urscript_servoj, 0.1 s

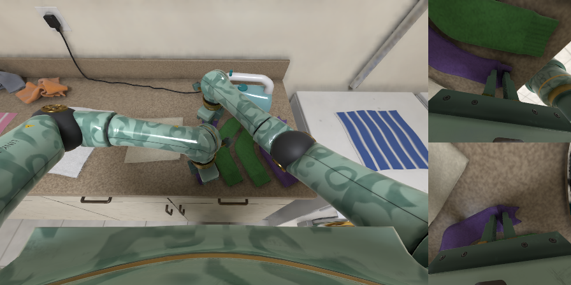R joints 52 -9 -43 49 61 -102 14, 536 21 915, 8 12 -99, 83 -56 0, 15. L joints 67 18 -100 108 90 -98 56, 316 29 914, 1 0 -100, -93 -38 -1, 15. Torso joints 437. Base. Head 0 58. Camera 104 0 1460, 53 0 -85, 0 -100 0
servoj([0.9108, -0.1575, -0.7571, 0.8608, 1.0596, -1.7797, 0.2410]) # right
rq_move(221) # right
servoj([1.1753, 0.3200, -1.7500, 1.8920, 1.5704, -1.7039, 0.9854]) # left
rq_move(221) # left
set_torso([0.437])
set_base([0.000, 0.000, 0.0000])
set_head([-0.0005, 1.0133])

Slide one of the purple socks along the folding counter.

servoj([0.9076, -0.1568, -0.7595, 0.8586, 1.0553, -1.7712, 0.2368]) # right
rq_move(235) # right
servoj([1.1709, 0.3238, -1.7522, 1.8939, 1.5628, -1.7007, 0.9841]) # left
rq_move(234) # left
set_base([0.000, 0.000, 0.0001])
